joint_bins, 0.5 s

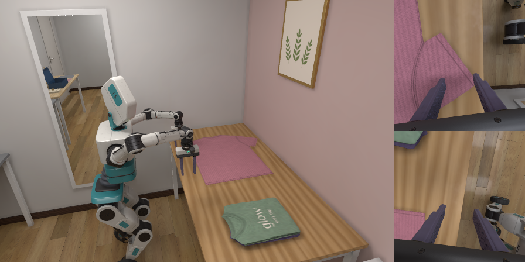R joints -30 135 32 96 127 -81 117, 450 -330 199, 0 0 -100, -100 0 0, 60. L joints 83 49 -77 93 86 -98 -42, 497 273 65, 0 0 -100, -100 -8 0, 60. Torso joints 282. Base. Camera 237 -1546 1050, 20 88 -43, 97 -23 -3

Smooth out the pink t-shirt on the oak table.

128 128 128 128 128 128 128 120 127 133 129 124 128 129 105 120 128 128 128 128
